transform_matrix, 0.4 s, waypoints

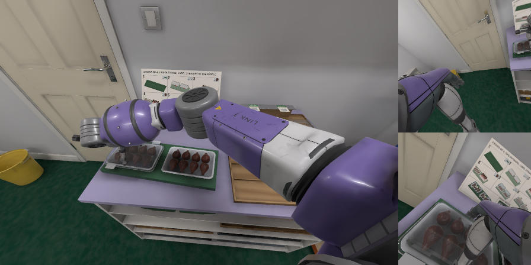R 632 -32 837, 0 1 -100, 72 -70 0, 96, tips 14 -19 119, 20 109 123, 4 108 124, -13 107 122. L 349 470 1112, 0 0 -100, -100 0 0, 96, tips 15 12 123, 21 -106 124, 4 -106 125, -13 -107 122. Base. Head -34 42. Camera 165 -47 1282, 61 -42 -67, -56 -83 0
right matrix: 0.698 0.716 0.003 0.632 0.716 -0.698 0.009 -0.032 0.009 -0.004 -1.000 0.837; gripper: 0.096; thumb: 0.014 -0.019 0.119; index: 0.020 0.109 0.123; middle: 0.004 0.108 0.124; ring: -0.013 0.107 0.122
left matrix: 0.001 -1.000 0.005 0.349 -1.000 -0.001 -0.002 0.470 0.002 -0.005 -1.000 1.112; gripper: 0.096; thumb: 0.015 0.012 0.123; index: 0.021 -0.106 0.124; middle: 0.004 -0.106 0.125; ring: -0.013 -0.107 0.122
base: 0.000 0.000 0.000
head: -0.600 0.741

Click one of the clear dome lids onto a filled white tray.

right matrix: 0.698 0.717 0.000 0.631 0.717 -0.698 0.007 -0.032 0.005 -0.005 -1.000 0.816; thumb: 0.015 -0.011 0.122; index: 0.021 0.102 0.125; middle: 0.004 0.106 0.124; ring: -0.012 0.105 0.122
left matrix: 0.001 -1.000 0.004 0.349 -1.000 -0.001 -0.002 0.471 0.002 -0.004 -1.000 1.112
head: -0.598 0.741
